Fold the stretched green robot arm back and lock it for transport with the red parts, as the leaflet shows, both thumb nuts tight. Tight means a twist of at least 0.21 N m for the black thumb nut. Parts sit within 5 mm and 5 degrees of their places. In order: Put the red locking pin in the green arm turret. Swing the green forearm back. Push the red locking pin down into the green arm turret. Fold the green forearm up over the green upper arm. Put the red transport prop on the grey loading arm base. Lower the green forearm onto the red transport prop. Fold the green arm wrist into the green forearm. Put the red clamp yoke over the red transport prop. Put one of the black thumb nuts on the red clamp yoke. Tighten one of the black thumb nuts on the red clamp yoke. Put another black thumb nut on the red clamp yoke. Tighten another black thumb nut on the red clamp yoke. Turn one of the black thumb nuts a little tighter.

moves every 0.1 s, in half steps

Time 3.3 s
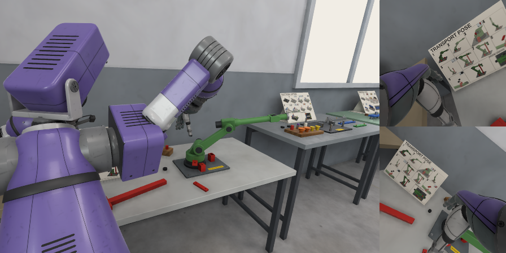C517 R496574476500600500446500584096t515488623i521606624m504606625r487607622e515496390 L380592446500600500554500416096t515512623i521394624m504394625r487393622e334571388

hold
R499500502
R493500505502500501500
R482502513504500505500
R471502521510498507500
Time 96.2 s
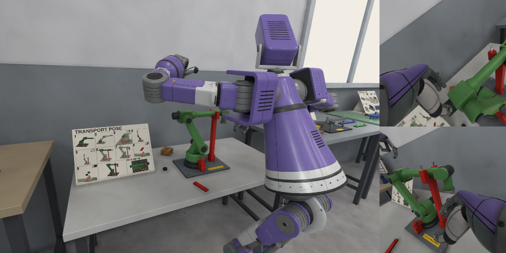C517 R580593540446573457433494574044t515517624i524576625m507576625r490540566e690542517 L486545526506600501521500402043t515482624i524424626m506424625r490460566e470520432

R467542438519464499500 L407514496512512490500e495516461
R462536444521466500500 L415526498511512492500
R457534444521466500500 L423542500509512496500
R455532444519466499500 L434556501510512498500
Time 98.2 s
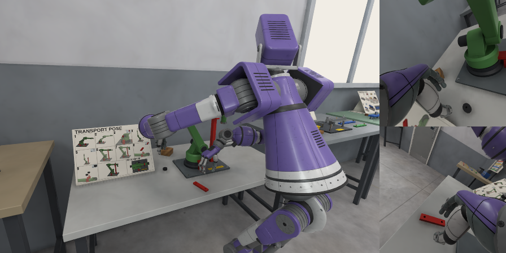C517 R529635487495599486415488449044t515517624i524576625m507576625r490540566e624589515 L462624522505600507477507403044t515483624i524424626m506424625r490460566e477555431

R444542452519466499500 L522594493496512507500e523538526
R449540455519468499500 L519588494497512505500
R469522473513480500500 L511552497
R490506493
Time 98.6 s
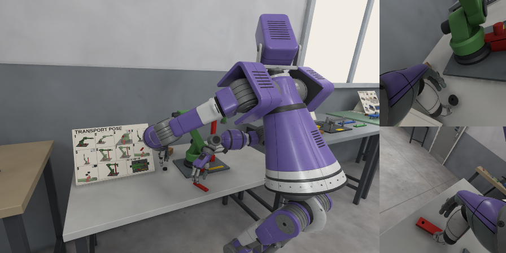C517 R519642480498600497428496431044t515517624i524576625m507576625r490540566e608589512 L466640521502600504470504405044t515483624i524424626m506424625r490460566e481563436

hold
L501500498
hold
hold
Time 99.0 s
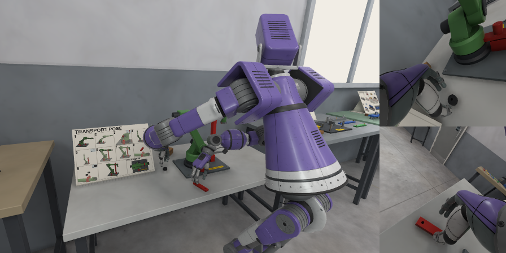C517 R519642480497600498428496431044t515517624i524576625m507576625r490540566e608589512 L466640521501600504470504405044t515483624i524424626m506424625r490460566e481563435

L502500501
hold
hold
hold
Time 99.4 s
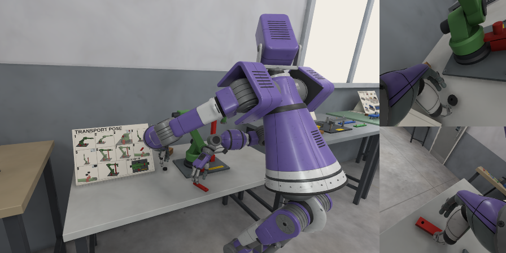C517 R519642480497600497428496431044t515517624i524576625m507576625r490540566e608589512 L466640521501600504470504405044t515483624i524424626m506424625r490460566e481563435

R504520500 L505520503
R508538502 L509540505497500501500
R508542502 L508548502
R504534502 L503538504
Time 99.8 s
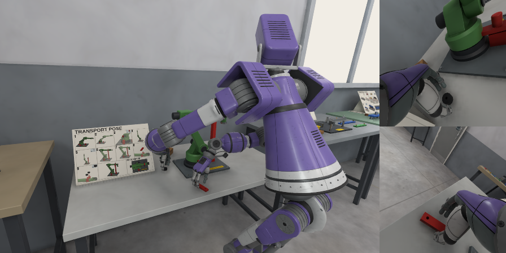C517 R520648480497600497428496431044t515517624i524576625m507576625r490540566e609590510 L467647521501600503470503405044t515483624i524424626m506424625r490460566e484566439

R500526500 L500530500
R498516499 L500520500
R500510500
L500504500
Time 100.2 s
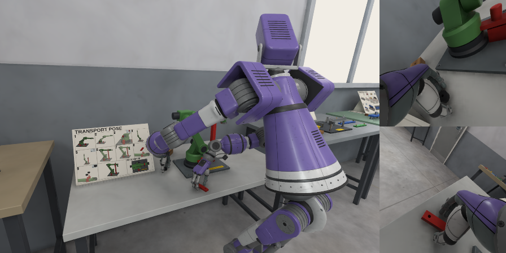C517 R520651480497600498428496431045t515516624i524576625m507576625r490540566e608590509 L467651521501600503470503405044t515483624i524424626m506424625r490460566e487568441

Rt500502500
R502508501497500501500t500502501
hold
hold
R502510501500500500500t500504500i500497500m500498500 Lt500497500i500503500m500502500
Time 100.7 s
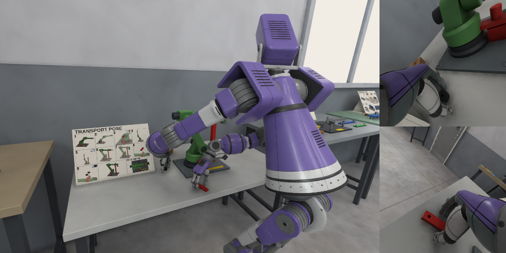C517 R520651480497600497428496431045t515516625i524576625m507576625r490540566e608590509 L467651521501600503470503405044t515483624i524424626m506424625r490460566e487568441

Rt500506500i500495500m500495500 Lt500491500i500509500m500508500
Ri500495500 Lt500488500i500513500m500512500
Ri500495500m500495500 Lt500488500i500512500m500512500
Rt500506499i500495500m500495500 Lt500493500i500506500m500505500
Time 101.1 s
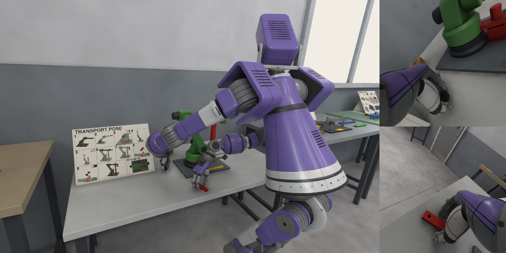C517 R520651480498600498428497431039t515517625i524571625m507571625r490540566e608590509 L467651521501600503470503405024t515474625i524436626m506435625r490460566e487568441

Rt500507499i500495500 Lt500499500m499500500
Ri500495500m500495500 Lt501492498i499503499m500502499r500500499
Rt500506500i500495500m500495500 Lt501486496i499506498m500506498r500500497
Rt500506500i500495500 Lt502482494i498508497m500508497
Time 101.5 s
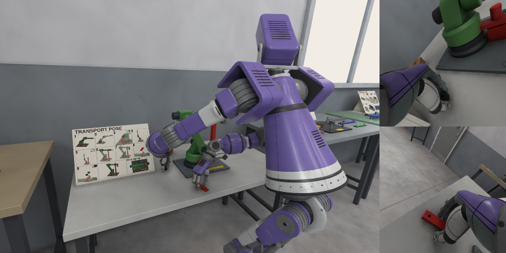C517 R520651480498600498428497431032t515518624i524564626m507565625r490540566e608590509 L467651521501600503470503405022t515473625i524437626m506435625r490460565e487568441

Rt500507500i500494500m500495500 Lr500500497
Ri500494500m500495500 Lt502483495i498510497m499509497r500500497
Rt500508500i499494500m500495500 Lt501488497i499507498m500507498
Rt500509499m500495500 Lr500500497
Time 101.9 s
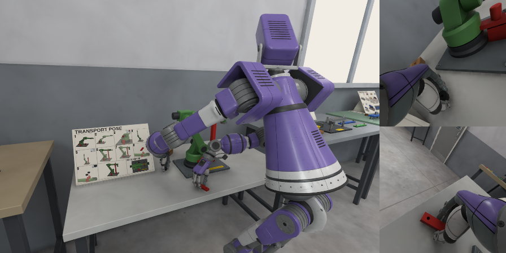C517 R520651480498600498428497431026t515518625i524558626m507559625r490540566e608590509 L467651521501600503470503405020t515472624i524438625m506436625r490460561e487568441

Rt500510499 Lr500500497
Rt500510499
Rt500509500 Lr500499498
Rt500507499i500498499m500498499
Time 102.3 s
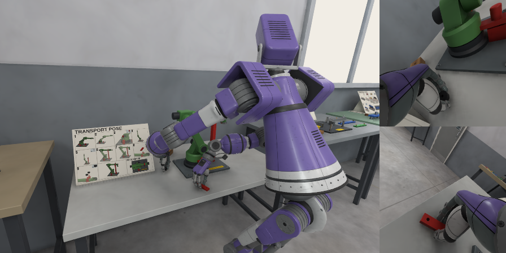C517 R520651480498600498428497431021t515520625i523556626m507556625r490540566e608590509 L467651521501600503470503405020t515472624i524438625m506436625r490459558e487568441

Rt500513497i499495498m499495498r500501499
Rt501520495i499492497m499492496r500500497 Lr500499499
Rt501522495i499492497
Ri499492497m500493497r500500497
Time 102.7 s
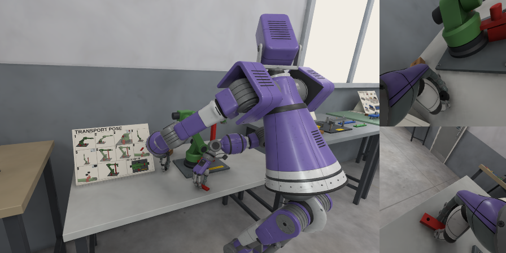C517 R520651480498600498428497431017t515522624i524554625m506555625r490540563e608590509 L467651521501600503470503405020t515472624i524438625m506436625r490458557e487568441

Rr500500497 Lr500499499
hold
Rr500500497
hold
R503508499r500501497
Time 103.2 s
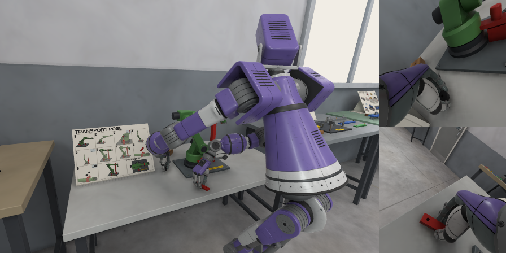C517 R520651480498600498428497431017t515522625i524554625m507555625r490540559e608590509 L467651521501600503470503405021t515472624i524438625m506436625r490457556e487568441

R503502499 L499496502
R503496499 L499492502
R500488500t503520495m499492496r500501499 L499486502
R500480500 L500480500
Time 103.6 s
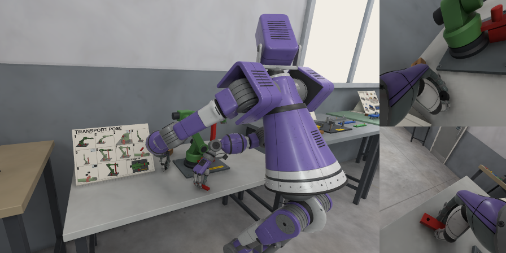C517 R520651480498600497428496431017t515523625i524554625m507555625r490541557e609590510 L467650522501600503470503405021t515472624i524438625m506436625r490457556e486568440

R500474500 L499474497t500488497
R500472500r500501499 L501474498
R500480500 L500482500
L502494501
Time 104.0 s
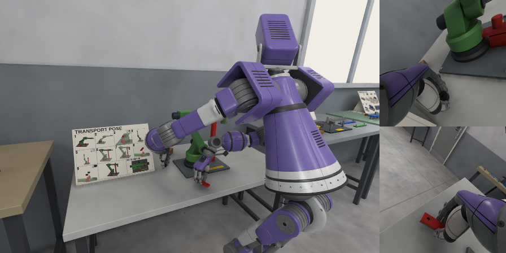C517 R520645480497600497428496431017t516523625i524554625m507555625r490543556e609589511 L467645522501600503470503405021t514472624i524438625m506436625r490457556e483565438

hold
hold
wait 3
L502500501
hold
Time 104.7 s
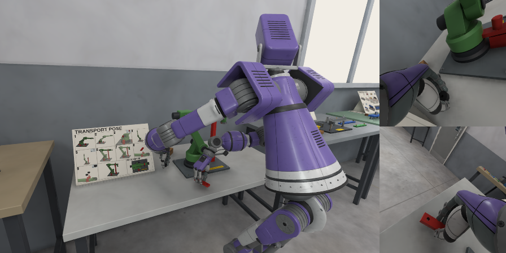C517 R520645480497600497428496431017t516523625i524554625m507555625r490543556e609589511 L467645522501600503470503405021t514472624i524438625m506436625r490457556e483565438

hold
hold
R503456506 L492462489
R505414516500502500500 L485424476499500502500e461450454
R507392526502504501500 L473406461496498503500t502487497m499508497e457436441
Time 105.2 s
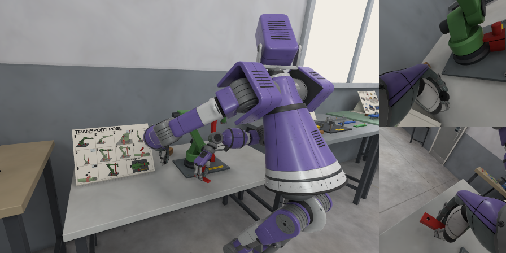C517 R521639481497600497428496431017t516523625i524554625m507555625r490543556e610588514 L466640520501600503470503405021t514472624i524438625m506436625r490457556e480561433

R508394531502506501500 L470414450495498502500t502485496i499507498e464442440
R510400537500506500500 L465422441495498502500t502483496i499508498m499509496
R508396540499506502500 L463420437494498503500t502482495m500509496
R510394541502506501500 L467416438494500503500
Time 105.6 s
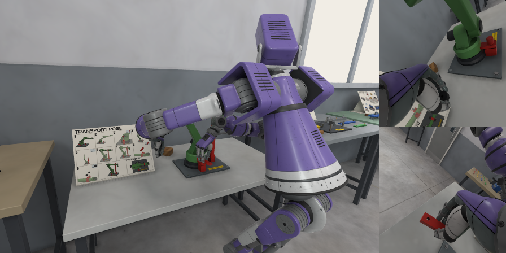C517 R523618488496600498425496434017t516523625i524554625m507555625r490543556e612583522 L460622510498600500472499404020t515472624i524438625m505436625r490457556e473549420

R511398540502506501500 L475418440492502503500t501483495
R511400540502508501500 L482414443493504501500
R511400540500508500500 L489412444493506501500
R511400540500506500500 L492408446494506503500
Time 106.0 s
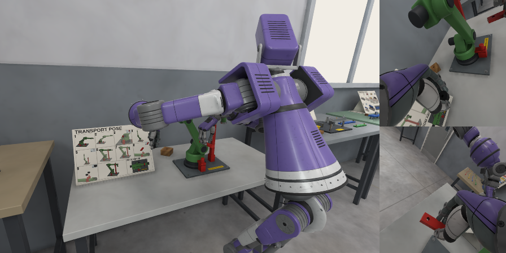C517 R525594497494600499421495439017t516523625i524554625m507555625r490543556e611575530 L455602496496600495470494405020t515472624i524439625m506436625r490457556e471539408

R509398539502506501500 L493408444494506503500
R510396541502506501500 L493404444492506503500
R510406537502506501500 L495414450493506501500
R505440525 L496446469496504500500
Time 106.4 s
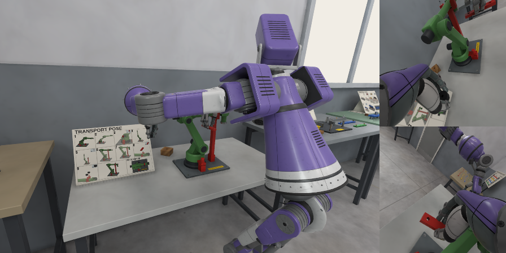C517 R527573505493600501419495442017t516523625i524554625m507555625r490543556e609565537 L453583484493599491466489407019t515472624i524439625m506436625r490457556e472531399

R502476510 L498478487
hold
Lt500488497i499504499m500507497
hold
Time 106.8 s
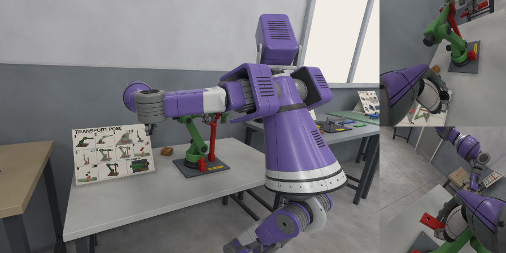C517 R528570506493600501418495443017t516523625i524554625m507555625r490543556e608563538 L453580483493599490465488407019t515472624i524439625m506436625r490457556e472530398

hold
R500494500 L499492502
R500476500502500501500e504470500 L499474502502500501500e504490502
R500454500e509444496 L499452502e506482501
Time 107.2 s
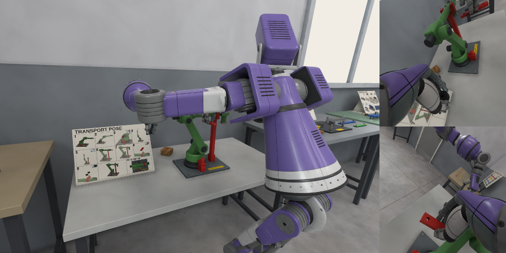C517 R528568506493600501418495443017t516523625i524554625m507555625r490543556e608561539 L453578483493599490465488407019t515472624i524439625m506436625r490457556e472530398

R500440500e513426493 L500438500504500502500e511476501
R500446500500500500500e512432490 L503444499e512482507
R500450500e512438486 L500450500e513484509
R500460500e515446481 L500462500e515488515
